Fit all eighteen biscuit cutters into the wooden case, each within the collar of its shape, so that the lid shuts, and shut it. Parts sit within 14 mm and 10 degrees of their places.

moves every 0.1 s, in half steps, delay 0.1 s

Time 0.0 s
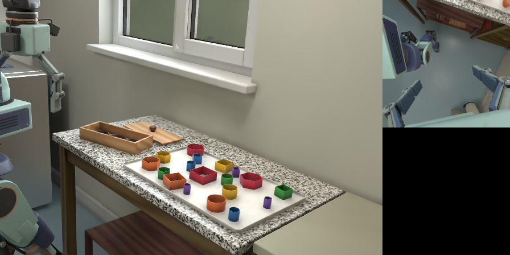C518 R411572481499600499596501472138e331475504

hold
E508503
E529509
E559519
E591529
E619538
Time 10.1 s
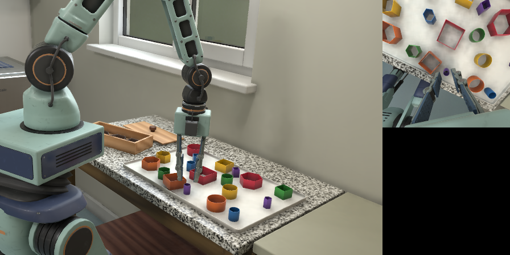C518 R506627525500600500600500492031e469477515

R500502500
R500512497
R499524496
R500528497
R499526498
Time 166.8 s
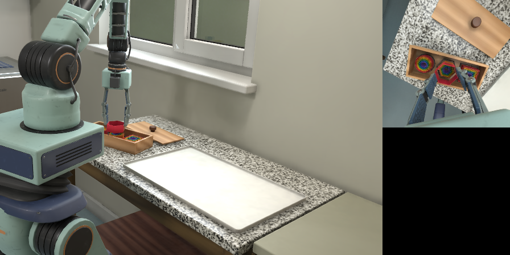C518 R440621623500600500600500498059e448490561

R500536500
R500534500
R500532500
R500518500
R500506500
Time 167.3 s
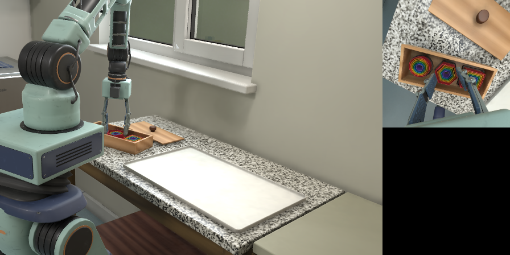C518 R440631623500600500600500498059e448495566

hold
hold
R500504500500500500510
R500504500500500500503
R500490500
R500462500
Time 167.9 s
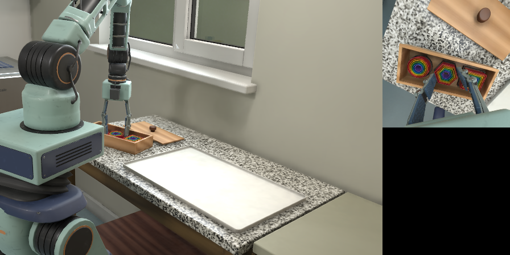C518 R440631623500600500600500498068e448495566

R508450506500508500500
R522458520499520498500
R535474533500530500474
R542484541500532500500
R545492541500532500500
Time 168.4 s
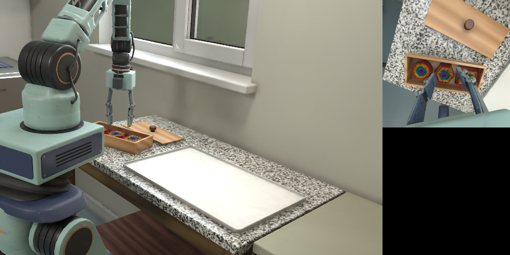C518 R445622627500600500599500485056e448492563

R543498542500532500500
R546500542500534500500e515532518
R545502541500534500500
R546502542500532500500
R544502544502532499500
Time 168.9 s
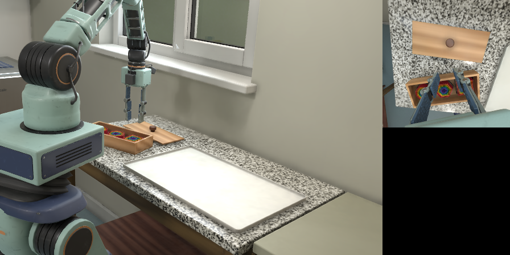C518 R457621639500600499589500455042e451499568

R543506542502532499500
R545510541500532500500
R539516538500530500500
R535522533502524499500
R525520524502516499500
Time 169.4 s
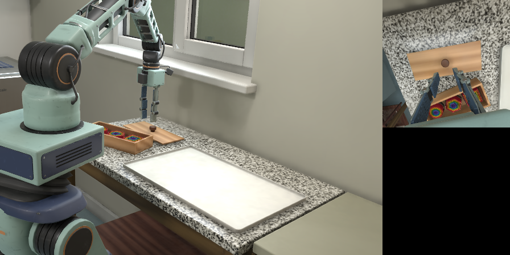C518 R469623650500600499572500431042e453511574

R515512511
R505506503
hold
hold
R503512503
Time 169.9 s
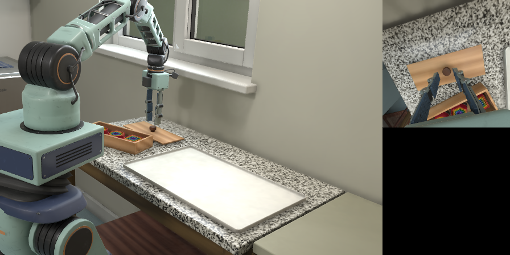C518 R472626653500600500567500426042e454516577

R505526503500502500500
R504534502
R501532502
R500520500
R500508500
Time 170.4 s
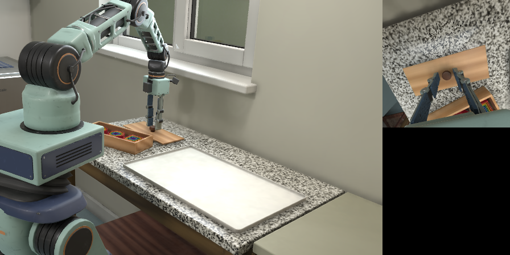C518 R473633653500600500566500425042e455521579

hold
hold
R500500500500500500475
hold
hold
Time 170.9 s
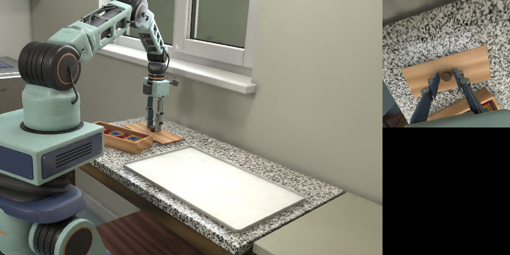C518 R473633653500600500566500425038e455521579

hold
hold
hold
R498490501
R498470501
R500448500
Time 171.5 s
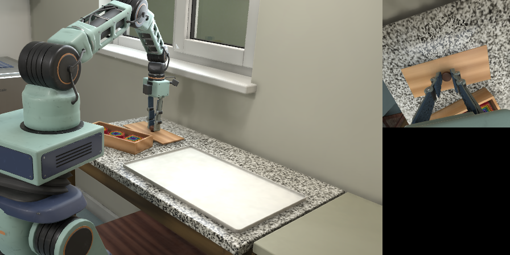C518 R473633653500600500566500425027e455521578

R502432499
R487428487500494500500
R463434468500486500500
R441450448500480500500
R429472437498478501500e483426457
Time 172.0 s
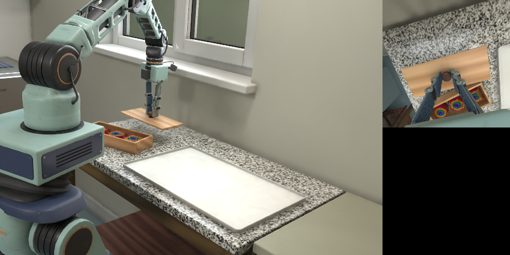C518 R470617651500600500570500428027e452508573

R424492433498478501500e481440461
R422500432497478500500e476446465
R424502433497480500500
R432504440498486501500
R450510456498490501500
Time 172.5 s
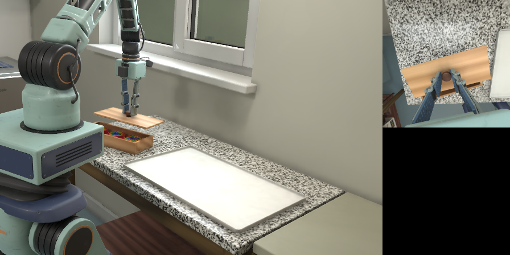C518 R449614633501600500583500444027e446490562

R475516479
R493518495
R503514500
hold
R501500502
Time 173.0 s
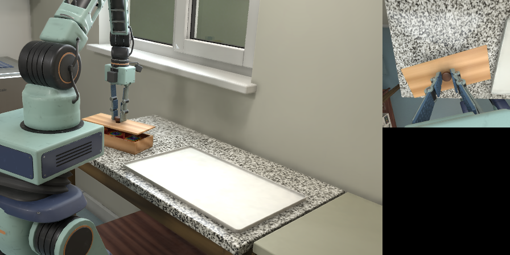C518 R443618627500600500585500448027e444489562

hold
hold
hold
R493510488
R486520480500502500500
R489520483
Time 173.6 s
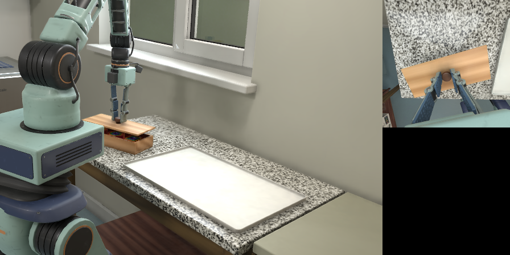C518 R442619626500600500585500448027e443489562

R495512494
R500514500
R501518502
R500512500
hold
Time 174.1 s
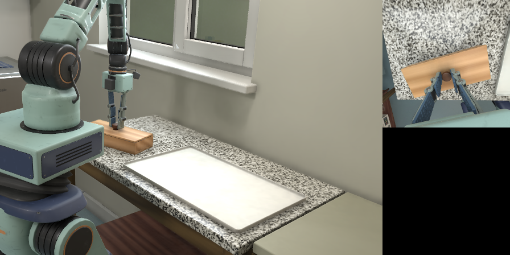C518 R441624624500600500585500447027e443490564

hold
R500506500500500500518
hold
R500506500
hold
hold
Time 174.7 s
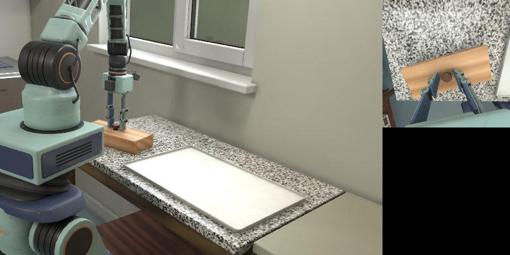C518 R441625624500600500585500447045e443491564

hold
R500488500
R500468500
R499444496
R498426488
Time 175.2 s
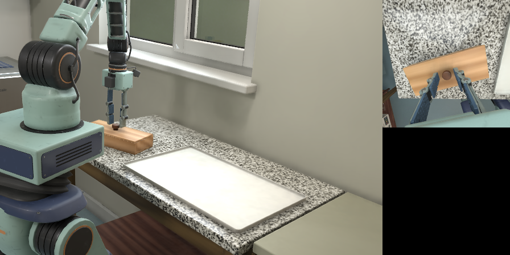C518 R441620624500600500585500447045e443489562

R495418473
R492418452
R491430442
R490450441
R493472457
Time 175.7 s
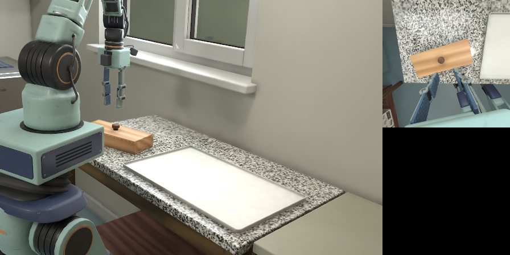C518 R439600614500600501585500447045e438475546

R497490481
R500500497
hold
R500500500
hold
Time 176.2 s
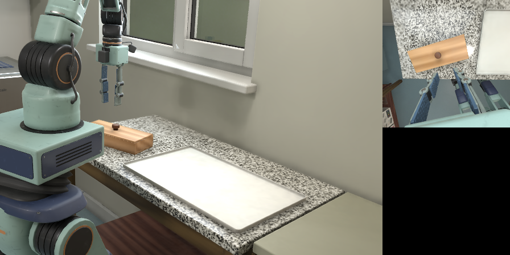C518 R438597609500600500585500447045e437472541

hold
hold
hold
hold
hold
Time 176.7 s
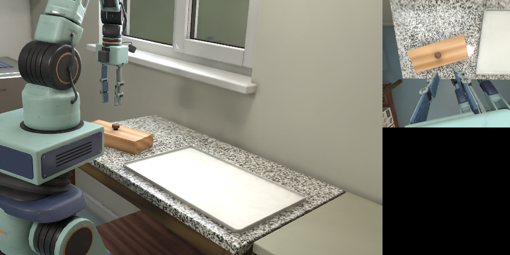C518 R438597609500600500585500447045e437472541

hold
hold
hold
hold
hold
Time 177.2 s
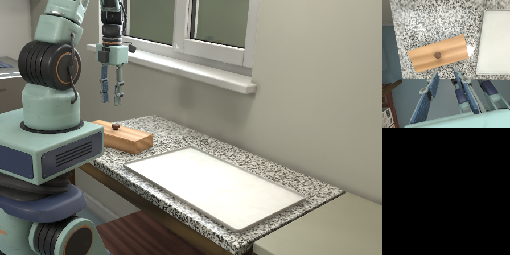C518 R438597610500600500585500447045e437472541

done
